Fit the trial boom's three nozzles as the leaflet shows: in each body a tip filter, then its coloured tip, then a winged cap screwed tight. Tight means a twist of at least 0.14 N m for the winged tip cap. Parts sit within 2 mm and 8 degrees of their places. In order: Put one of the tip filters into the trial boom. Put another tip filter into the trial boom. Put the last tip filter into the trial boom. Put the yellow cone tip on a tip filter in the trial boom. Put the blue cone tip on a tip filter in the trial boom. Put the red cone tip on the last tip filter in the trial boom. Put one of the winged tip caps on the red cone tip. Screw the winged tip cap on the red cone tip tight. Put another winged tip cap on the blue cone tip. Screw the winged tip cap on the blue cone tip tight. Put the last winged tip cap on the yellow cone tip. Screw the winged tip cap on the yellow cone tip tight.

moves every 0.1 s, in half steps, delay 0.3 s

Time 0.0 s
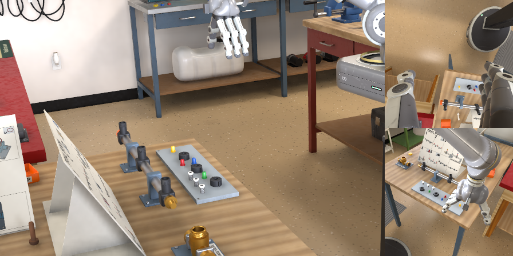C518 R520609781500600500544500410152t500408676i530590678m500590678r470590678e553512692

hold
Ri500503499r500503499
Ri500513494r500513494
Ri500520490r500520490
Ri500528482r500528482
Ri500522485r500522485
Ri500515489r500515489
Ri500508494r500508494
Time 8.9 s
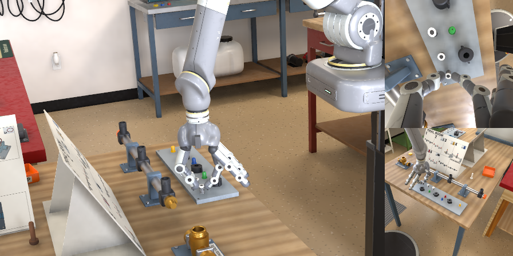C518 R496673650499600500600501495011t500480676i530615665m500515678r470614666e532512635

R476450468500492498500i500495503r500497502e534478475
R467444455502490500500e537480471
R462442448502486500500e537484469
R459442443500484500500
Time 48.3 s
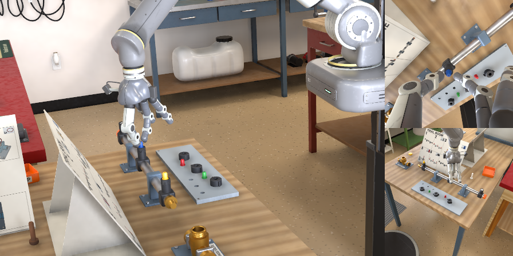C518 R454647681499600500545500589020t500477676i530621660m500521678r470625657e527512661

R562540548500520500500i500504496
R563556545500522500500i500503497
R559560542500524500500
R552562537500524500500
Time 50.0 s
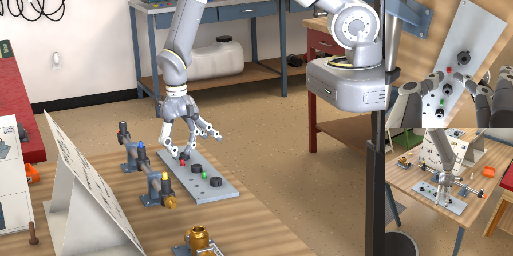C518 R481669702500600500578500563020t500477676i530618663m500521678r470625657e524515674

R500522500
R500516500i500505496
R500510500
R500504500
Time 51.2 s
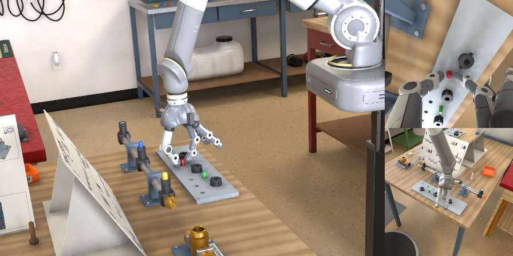C518 R481675702500600500577500563015t500479676i530625657m500518679r470625657e521519675

Rt500501500m500498499
Rt500503499i500497502m500494498r500499501
Rt500504498i500493506m500492497r500494505
Ri500493506m500492497r500492507
R500494500t500505498i500492506m500491497r500492507
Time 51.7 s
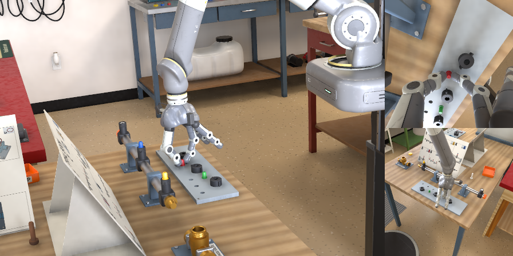C518 R481675702500600500577500563009t500482676i530625657m500515679r470625657e521519675

R498484500i500492506r500492506
R491472508i500492506r500494505
R479462518i500492505m500492497r500495503
R461460534i500492505r500495503
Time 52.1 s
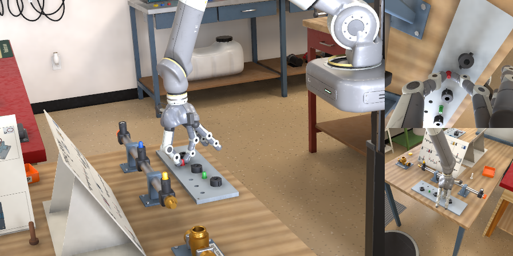C518 R481674702500600500578500563008t500483676i530616664m500514678r470617664e522518675

R448460546
R435460555i500493504r500494504
R428458560r500494504
R426460562
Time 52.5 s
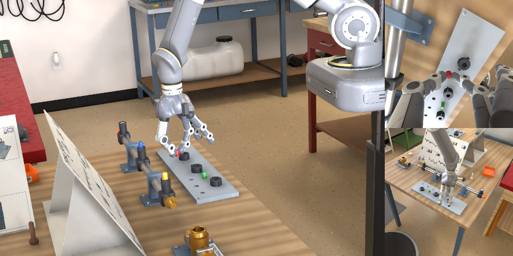C518 R475666707500600500578500563007t500483676i530607670m500514678r470610669e523517675

R426460564
R426462564
R426464562
R430468560
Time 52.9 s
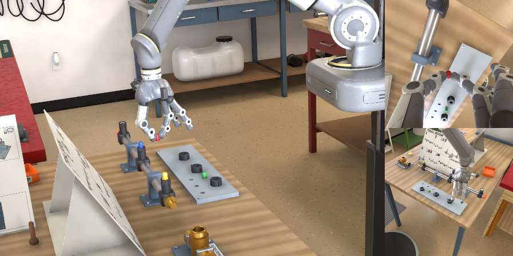C518 R459657720501600500577499563007t500483676i530601673m500514678r470604672e519523680

R435472553498500502500
R447476544
R459480534500500502500
R473488521
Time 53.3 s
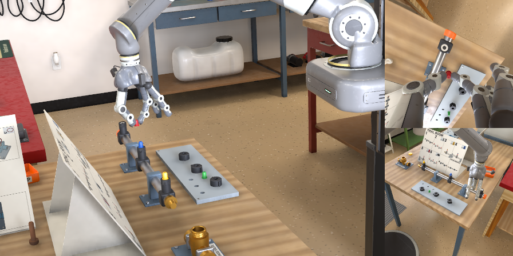C518 R443649734501600500578499563007t500483676i530601673m500514678r470603673e514534687

R484494513
R493496507
hold
hold
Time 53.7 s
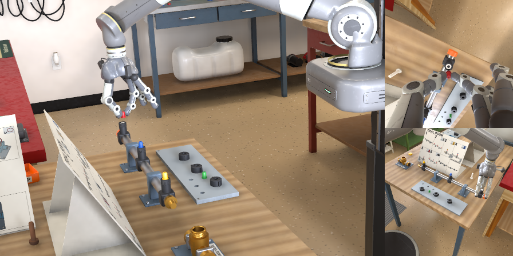C518 R435645740500600500578500563007t500483676i530601673m500514678r470603673e513541691

hold
hold
R500508502
R498516502
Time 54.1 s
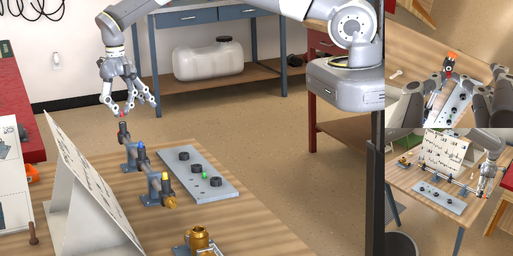C518 R434645741500600500578500563007t500483676i530601673m500514678r470603673e513541691

R498520502
R498518502
R500516500
R502514500
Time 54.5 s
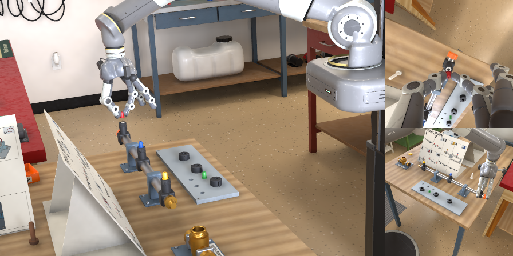C518 R434647741500600500578500563007t500483676i530601673m500514678r470603673e512543692

R500510500
R500506500
hold
hold
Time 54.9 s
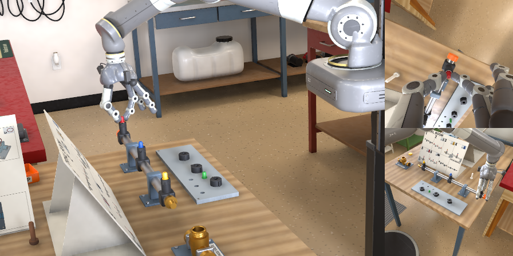C518 R434651741500600500578500563007t500483676i530601673m500514678r470603673e512545692

R500502500
hold
Rt500504499m500494498
Rt500501499m500498499
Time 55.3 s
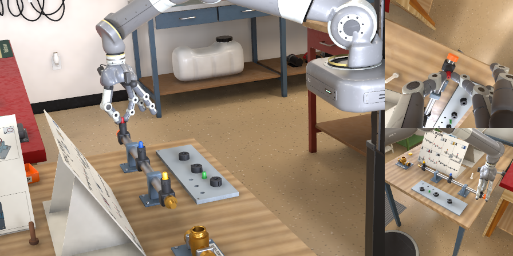C518 R434651741500600500578500563007t500483676i530601673m500514678r470603673e512545692

Rt500499500m500501500
Rt500498500m500502500
Rt500497500m500503500
Rt500495500m500504500
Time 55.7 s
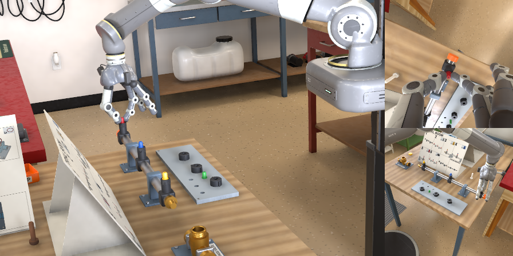C518 R434651741500600500578500563008t500482676i530601673m500514678r470603673e512545692

Rt500488500i500512493m500512500r500510493
Rt500487500i500516490m500514500r500513491
Ri500516489r500517488
Ri500513490r500513490
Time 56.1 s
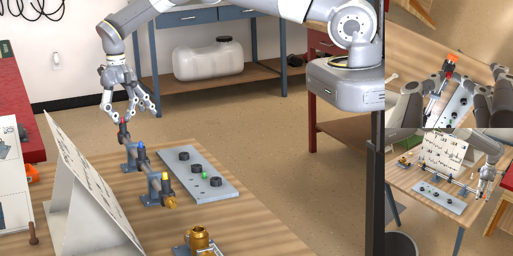C518 R434652741500600500578500563015t500479676i530601673m500518678r470603673e511545692

Ri500509492r500509493
Ri500507495
Rr500504496
R500494500r500503497
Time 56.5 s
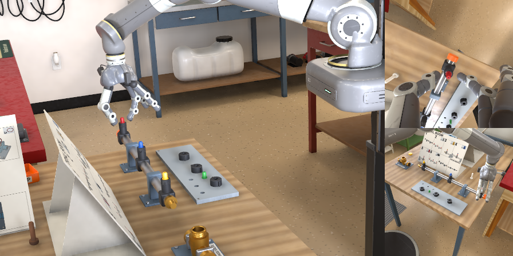C518 R434651741500600500578500563039t500468676i530619661m500530678r470621660e511545692

R502486498500498500500
R509476494500488500500r500504496
R522474488500474500500r500504496
R542490476500460500500
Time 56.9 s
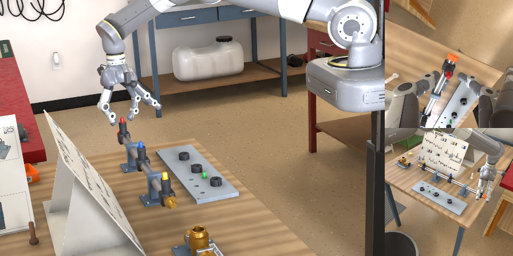C518 R434651741500600500578500563040t500467676i530624657m500531678r470622660e512544692

R561508466500446500500
R574520458500430500500e536430497
R581526456500420498500e540436507
R581532456500416498500
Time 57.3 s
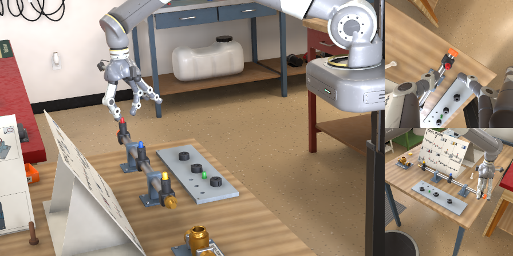C518 R441648737499600500560501580040t500467676i530624657m500531678r470622660e516532690

R579536457500416500500
R579538455500414500500
R578538457500414498500
R572538460500416498500
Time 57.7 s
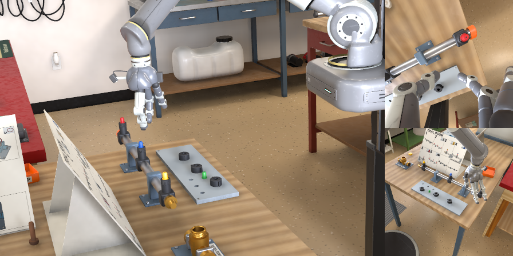C518 R459654728499600500502500600040t500467676i530624657m500531678r470622660e525519692

R563538464500418498500
R550534472500428498500
R537530479500440500500
R522522488498456500500
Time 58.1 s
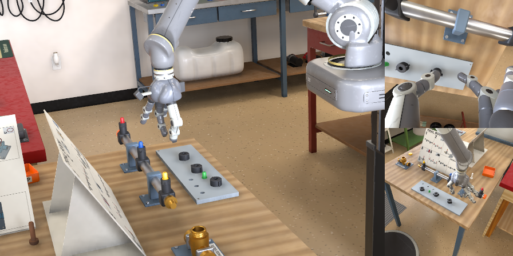C518 R475663719499600500440499580040t500467676i530624657m500531678r470622660e531515696

R509516494498470498500
R504508499500484498500
hold
hold
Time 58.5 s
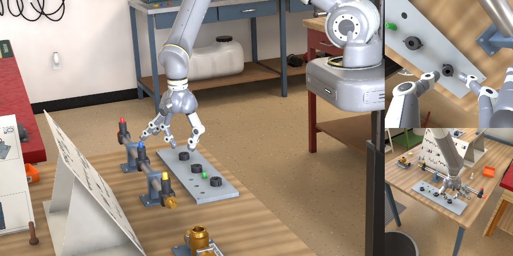C518 R482669715499600500412500548040t500467676i530624657m500531678r470622660e532516700

hold
R500510500
R500522500
R500524500
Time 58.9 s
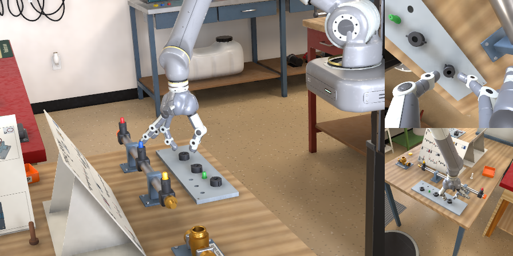C518 R482669715500600500410500544040t500467676i530624657m500531678r470622660e531516700

R498522502
R500516502
R500510500
hold
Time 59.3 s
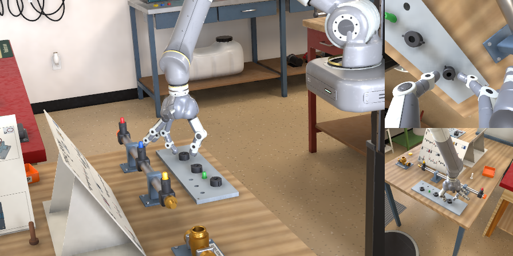C518 R482673715500600500410500544040t500467676i530624657m500531678r470622660e529519701

R500502500
hold
hold
Rt500505500m500495500r500503497
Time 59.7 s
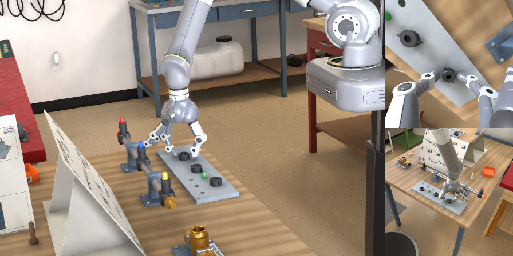C518 R482675715500600500410500544040t500467676i530624657m500531678r470622660e528520701

hold
Rt500505500m500495500
Rt500505500m500495500
Rt500505500m500495500
Rt500501500m500499500
Rt500504499i500498501m500493498r500503497
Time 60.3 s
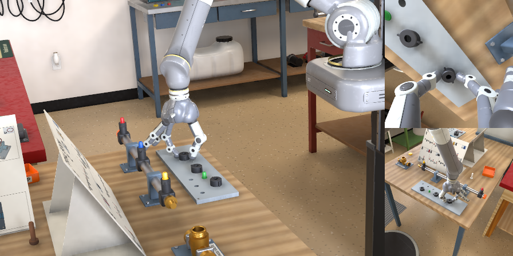C518 R482675715500600500410500544031t500471676i530624657m500526678r470621660e528520701

Rt500508497i500494505m500486495r500499501
Rt500512496i500493506m500482493r500495504
Ri500492506r500493506
R500498500t500512496i500492506m500482494r500492506
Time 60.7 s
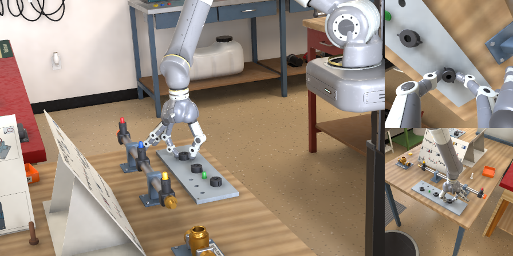C518 R482675715500600500410500544028t500473676i530622659m500524678r470620661e528520701

R500492500i500492506r500493505
R500482500i500492505r500495504
R500472500i500492505
R500458500i500492505
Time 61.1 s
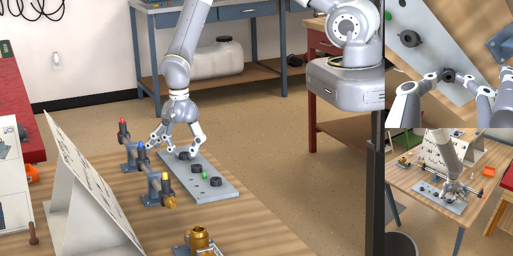C518 R482675715500600500410500544027t500473676i530613666m500524678r470610669e529520701

R500448500i500492505e530466497
R492442503500492500500i500492505r500499500
R478444512500480500500
R459454522500464500500i500497501r500498501
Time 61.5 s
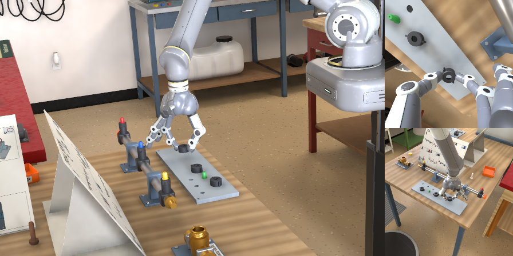C518 R482666715500600500410500544027t500474676i530604672m500524678r470609670e533514700

R448466528500448498500r500495503
R443474531500430498500r500493504
R439476534500414500500i500498501r500495503
R439478534500408500500
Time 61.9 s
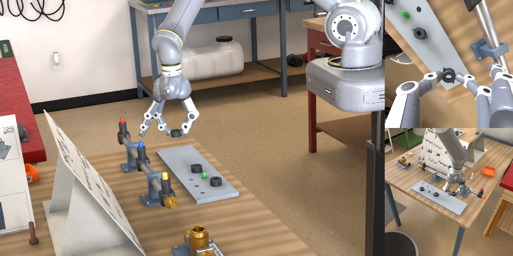C518 R474656719500600500402500518027t500474676i530597675m500524678r470606671e537512702

R441480533500408500500i500497501r500498501
R441482531500408502500e496540543
R443482531500410502500e495544542
R445482533500412500500
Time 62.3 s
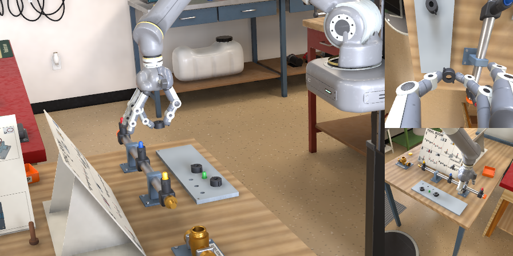C518 R461651727501600500413500452027t500474676i530596676m500524678r470601674e535519711

R444484529500414500500e487550531
R444484527500416502500e492562544
R448486528500416502500r500499500e497572547
R454488527500416502500e494576542
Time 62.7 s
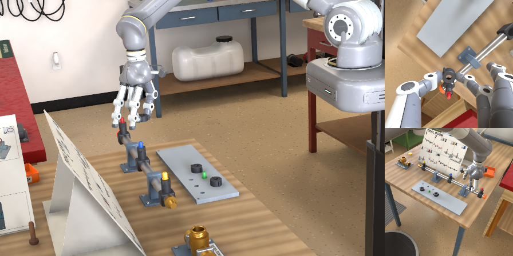C518 R448647733501600500463500407027t500474676i530594676m500524678r470600675e533529719

R460490524500422502500e488564525
R465492519502432502500r500497501e478544502
R472494513502444500500
R481494508500458500500
